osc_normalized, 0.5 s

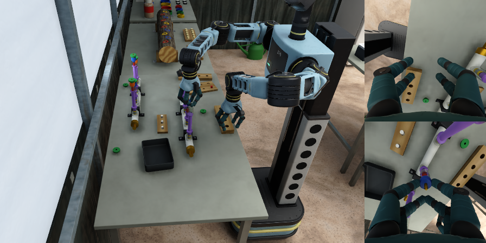R 496 67 183, -6 -3 -100, -86 -50 6, 17, tips 18 -15 130, 19 18 131, -19 5 127, -19 -5 126. L 331 148 117, -1 0 -100, 97 26 0, 46, tips 18 31 131, 19 -31 131, -19 -31 131, -19 31 131. Base. Camera 637 1142 904, -8 -79 -61, -100 8 2

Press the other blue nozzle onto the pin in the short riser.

[0.002, -0.004, -0.096, 0.013, -0.011, 0.000, 0.97, 0.000, 0.000, 0.000, 0.000, 0.000, 0.000, 0.000, 0.000, 0.000, 0.000, 0.000, 0.000, 0.000, 0.000, 0.000, 0.000, 0.000, 0.000, 0.18, 0.000, 0.000, 0.000, 0.000, 0.000, 0.000, 0.000, 0.000, 0.000, 0.000, 0.000, 0.000, 0.000, 0.000, 0.000]
